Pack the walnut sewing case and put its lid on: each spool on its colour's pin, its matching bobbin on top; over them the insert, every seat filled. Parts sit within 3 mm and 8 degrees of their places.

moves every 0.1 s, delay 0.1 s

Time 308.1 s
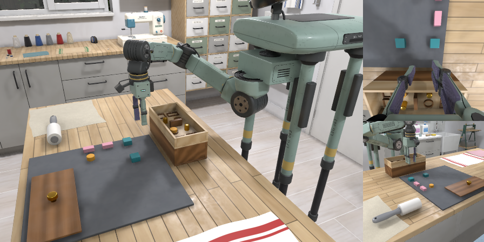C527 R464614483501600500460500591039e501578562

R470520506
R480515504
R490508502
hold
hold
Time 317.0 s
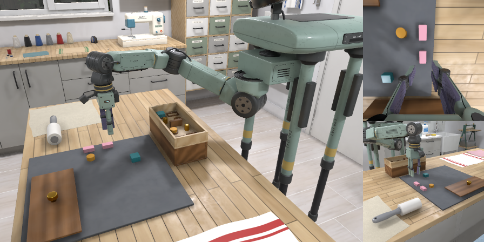C527 R432625481501600500460500592037e491579547

hold
hold
R500500499
hold
hold
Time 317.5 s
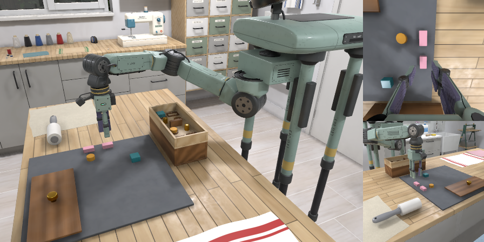C527 R430626480500600500460500592037e490580546

hold
R500507500500499500497
R499515499
R499522499
R500524499
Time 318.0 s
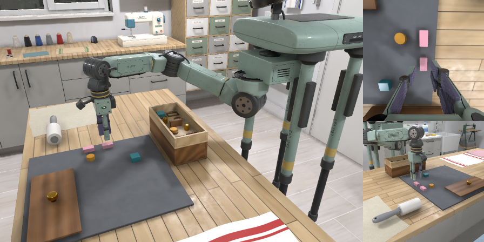C527 R430630480500600500460500591034e489581546

R500521500
R500515501
R500508501
R500503500
hold
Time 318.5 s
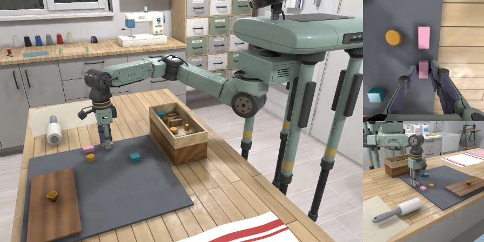C527 R430638480500600500460500591034e489586548

hold
R500500500500500500479
hold
hold
hold
hold
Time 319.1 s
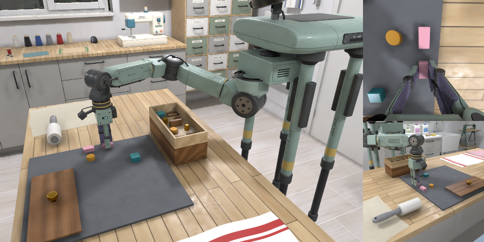C527 R430639480500600500460500591022e489586548

hold
hold
hold
hold
hold
R501492501
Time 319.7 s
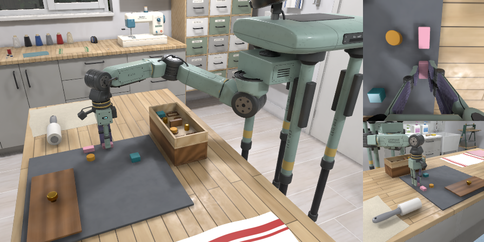C527 R430639480500600500460500591021e489586548

R503484502
R511475507
R520470512
R528468516
R533468518e520487522
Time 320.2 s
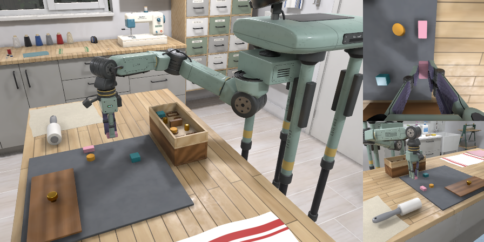C527 R436627484499600500460500591021e492580551

R535468520
R536470520
R538474521
R540478523
R542483524
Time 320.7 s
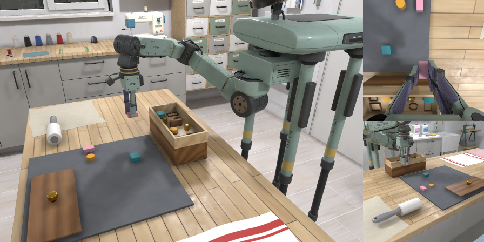C527 R456611495499600500459499591021e506573564

R544488524
R544494524
R545498525
R543502525
R539507523
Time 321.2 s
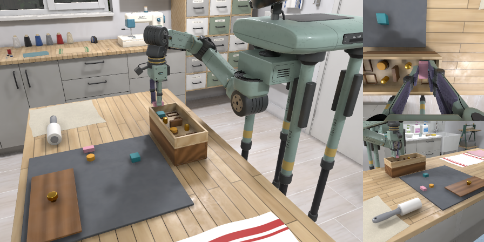C527 R477607507499600500460499591021e524573579

R530516517e534505517
R520524511e529501512
R510523505e515504507
R503518502
R500510501
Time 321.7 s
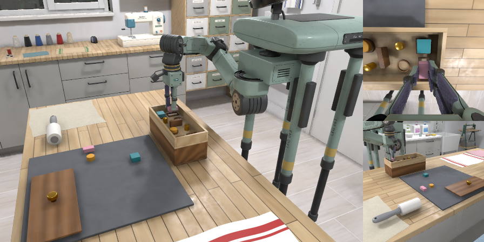C527 R491617515500600500459500591021e540576588

hold
hold
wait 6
R500501500
R500502500
R500503500
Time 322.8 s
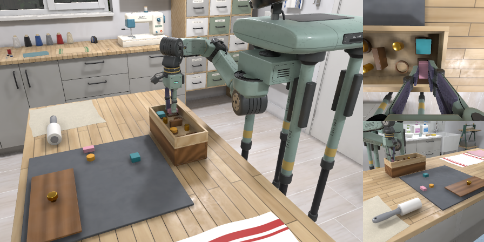C527 R491618515500600500460500591021e540577588

R500505500
R500506500
R500505500
R500504500
hold
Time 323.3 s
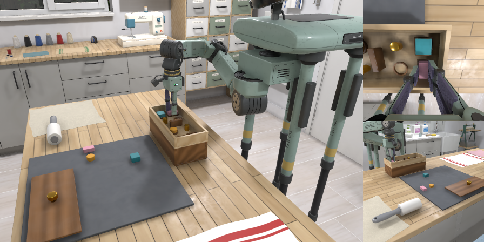C527 R491621515500600500460500591021e540578589

hold
R500500500
hold
hold
hold
R500500500500500500511
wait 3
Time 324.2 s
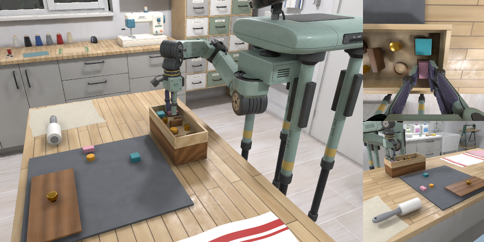C527 R491621515500600500460500591026e540578589

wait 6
R500499500
hold
hold
hold
R500491499
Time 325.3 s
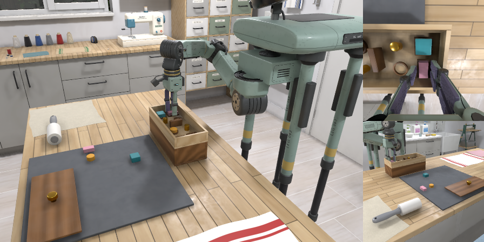C527 R491621515500600500460500591032e540578589

R498481496
R492475486
R485475475
R479484463e458486475
R475495456e449497472
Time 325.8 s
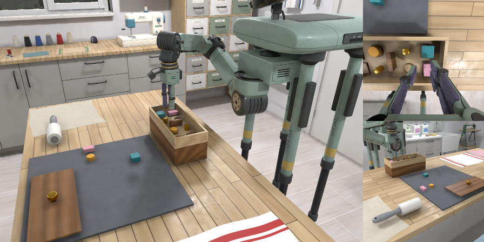C527 R487611509500600500460500591032e534571583

R473500453e452495467
R472501451
R473501451
R473500451e460500460
R473501453e459510460
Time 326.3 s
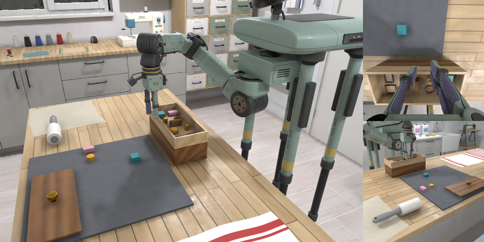C527 R473609484501600501460499591032e509566564

R473504455e466508460
R477512461
R482520468
R489526482
R495529492
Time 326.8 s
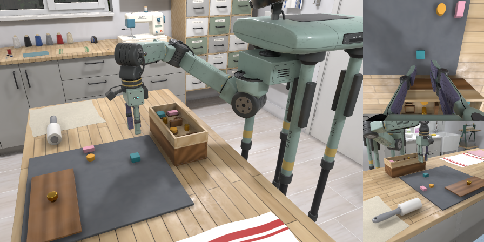C527 R461614461501600501460499591032e493570543

R499525498
R500520500
R500512500
hold
hold
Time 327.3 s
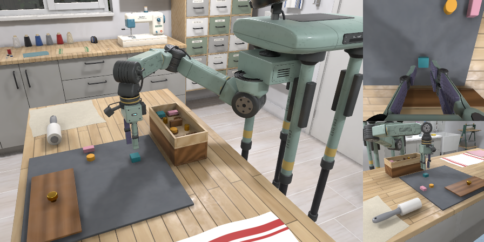C527 R460625459500600501460500591032e490575543

hold
hold
R500500500500500500512
hold
hold
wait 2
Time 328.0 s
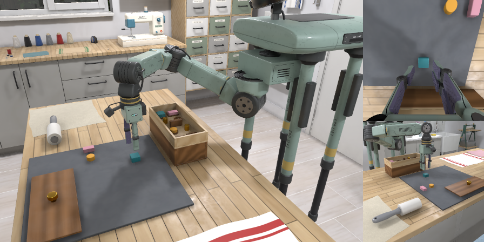C527 R460626459500600500460500591044e490575543

hold
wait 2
R499507500
R499515500
R500521500
R500524500
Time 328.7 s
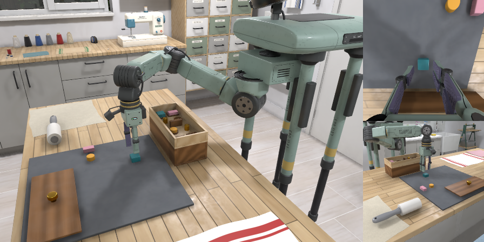C527 R459629459500600500460500591044e490576543

R500521500
R500516500
R500508500
hold
hold
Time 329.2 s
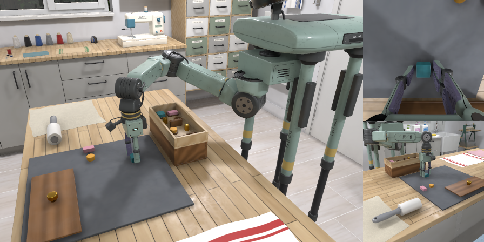C527 R459638459500600500460500591044e489580544

R500500500499500500479
hold
hold
hold
hold
hold
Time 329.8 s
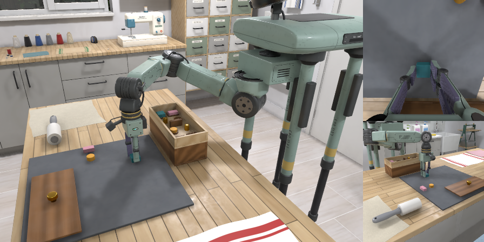C527 R459638459500600500460500591031e489581545

hold
hold
R500491500
R500481500
R501470501
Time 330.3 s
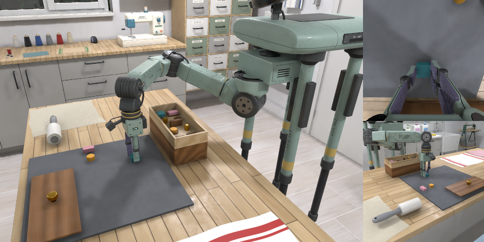C527 R459637459500600499460500591031e489580545

R503464501
R511460502
R521461504
R532466507
R540473508
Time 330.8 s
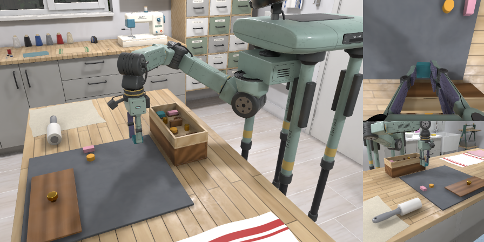C527 R464618460499600499460500592031e493571545

R546479509
R548485510e514492514
R551490510e507504514
R551494510e502510512
R550500510e504506511
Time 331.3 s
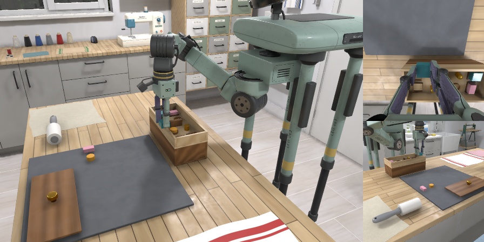C527 R489607465499600499460500591031e501566553

R545507510e507501510
R535516507e505503508
R523524504e501507506
R512524502
R505519501
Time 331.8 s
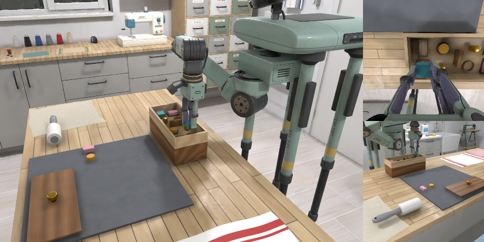C527 R510612470499600500460500591031e503568558

R501510500
R500504500
hold
hold
hold
hold
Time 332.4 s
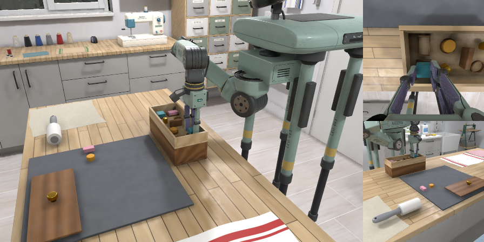C527 R511618470500600500460500591031e503570559

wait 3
R500501500
R500502501
R500504501
R500505501
R500505500
R500505500
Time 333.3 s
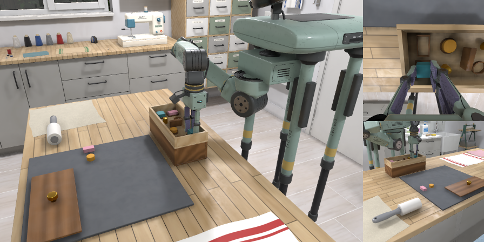C527 R511619470500600500460500591031e503571560

R500504500
R500502500
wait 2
R500501500500501500510
R500501500500501500506
hold
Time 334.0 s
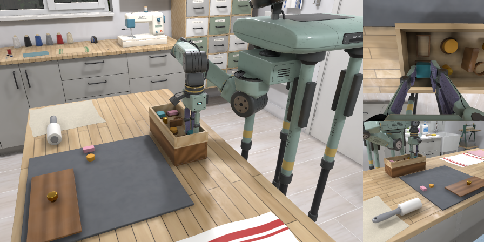C527 R511621470500600500460500592031e502571560

hold
hold
hold
R500490500
R497480500
R487473499
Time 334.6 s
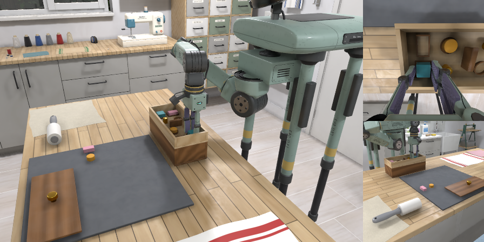C527 R511619470500600500460500592037e503570560

R474471497
R460480495
R450494494
R446503494
R445507494e485511487
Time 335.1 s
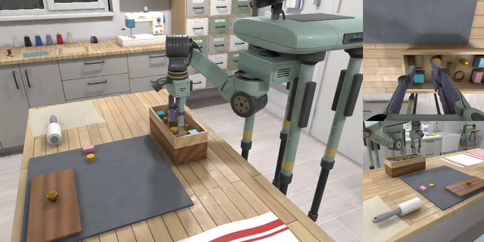C527 R495608468501600500460501592037e501569556

R446510494
R444512494
R445513494
R446514494
R447515494
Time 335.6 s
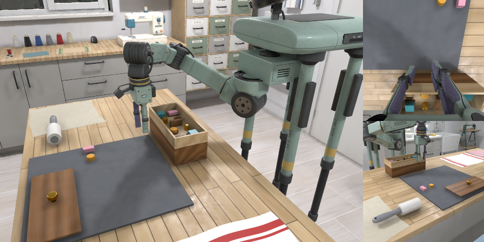C527 R468612465501600500460501592037e493574548

R446516494
R446516494500499502500
R447515494
R449515494
R454514494
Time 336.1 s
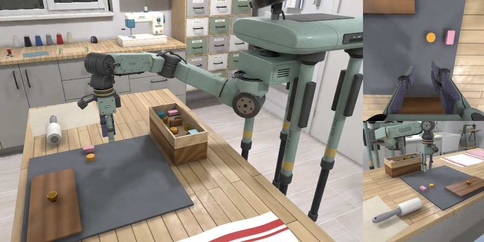C527 R436621461501600500460501591037e485580534

R466511496
R477507497
R488503498
R496501499
hold
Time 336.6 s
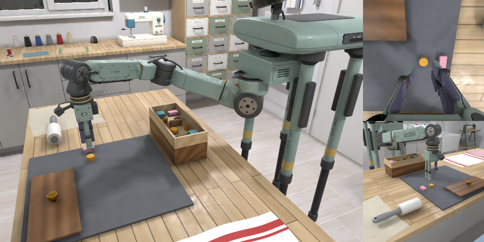C527 R420625459501600500460501591037e481583523

hold
hold
R500507500500500500503
R499515500
R499522500
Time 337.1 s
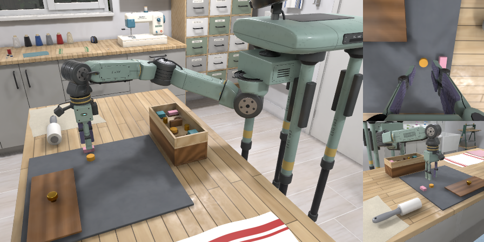C527 R420627459500600500460500591038e481584524

R500525500
R500521500
R500516500
R500508500
hold
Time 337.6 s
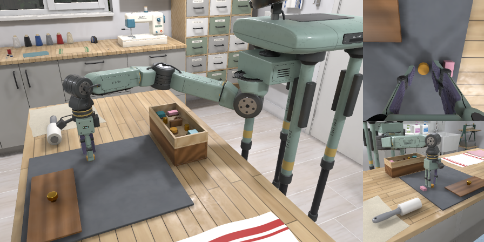C527 R419638459500600500460500591040e480589526

hold
R500500500500500500479
hold
hold
hold
hold
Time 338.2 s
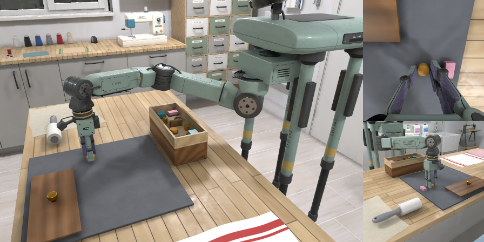C527 R419638459500600500460500591028e480589526

hold
hold
hold
hold
hold
R501492501
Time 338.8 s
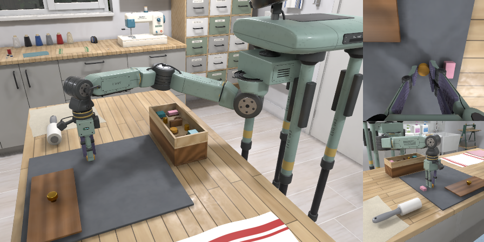C527 R420638459500600500460500591026e480589526

R504483502
R514474508
R525470513
R532470518
R538470521e515488532
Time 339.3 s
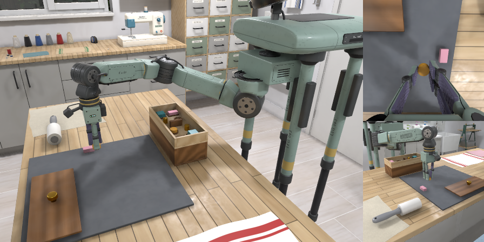C527 R427627463499600500460500591026e483584531

R540472522
R541473523
R541475523
R544478524
R544483524
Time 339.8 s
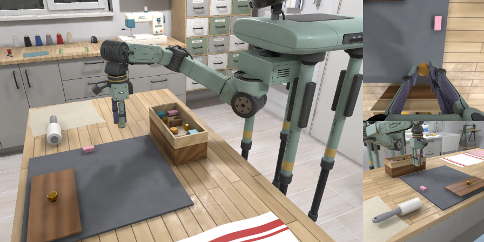C527 R449612476498600499460500591026e493576549

R546486525
R547489526
R547493526
R547497526
R547500526
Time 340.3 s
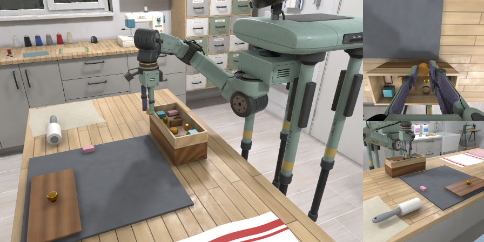C527 R474606490498600500460500591026e507574567

R546502526e536501528
R543506524e541496526
R533515518
R522523512
R512525506
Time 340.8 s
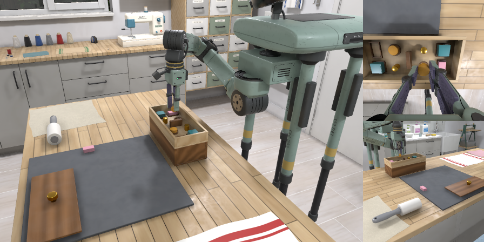C527 R495611502499600500460500591026e526575581

R505520502
R501511501
R500503500
hold
hold
hold
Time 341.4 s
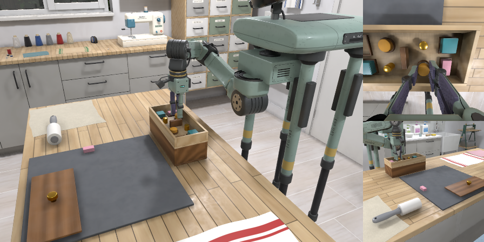C527 R497618503500600500460500591026e528580584

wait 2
R500501500
R499502500
R499504500
R500505500
R500505500
R500505500
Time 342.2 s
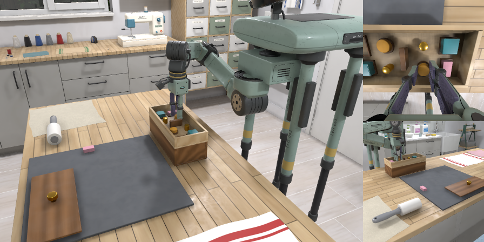C527 R497619502500600500460500591026e528580585

R500504500
hold
R500501500
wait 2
R500501500500500500513
hold
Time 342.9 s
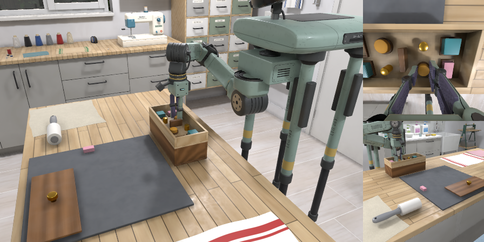C527 R497621502500600500460500591026e528581585

hold
hold
hold
hold
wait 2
R500491500
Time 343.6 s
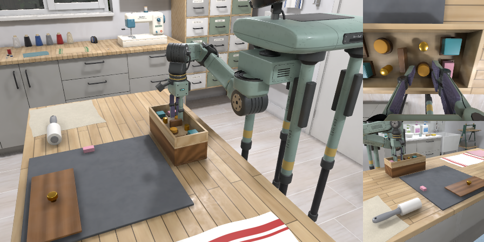C527 R497621502500600500460500591039e528581585

R497481499
R488473496
R478471492
R465480488
R455492484
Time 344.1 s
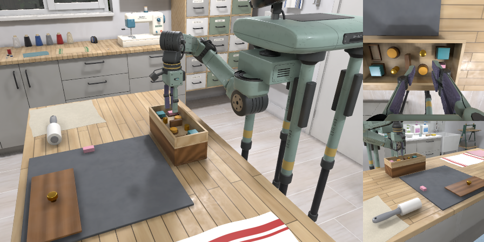C527 R490609500500600499460500591039e525575581

R449502483
R448507482
R449510482
R451512483
R450513483
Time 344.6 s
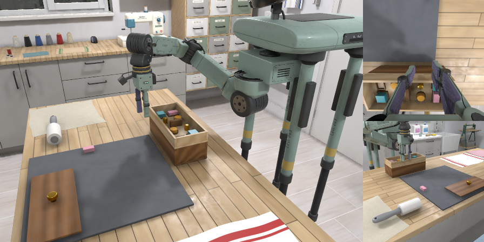C527 R463611490501600500460501591039e508573567

R449514483
R450515483
R450516483
R450516483
R450516483
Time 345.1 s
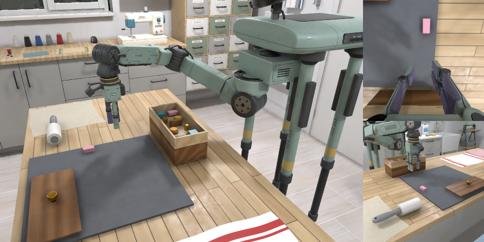C527 R439618482501600500460501591039e494576551

R453515484
R459514486
R469510489501501501500
R479507493
R490504497
